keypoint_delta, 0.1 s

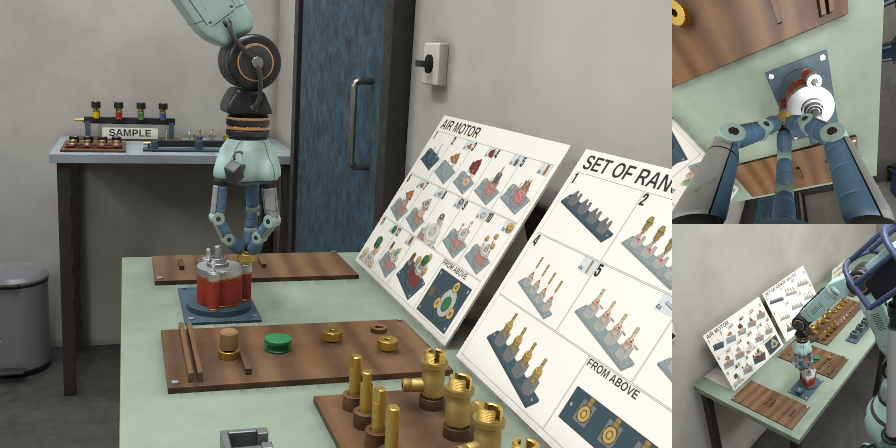R -114 274 1089, 1 100 0, -82 0 57, 7, tips 0 -12 146, 11 4 146, -9 6 146. Base. Camera 364, 1 22 98, 100 -4 0

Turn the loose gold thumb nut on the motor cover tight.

R500505500492500487508500513t500501501i500502500m498501501 B500500500
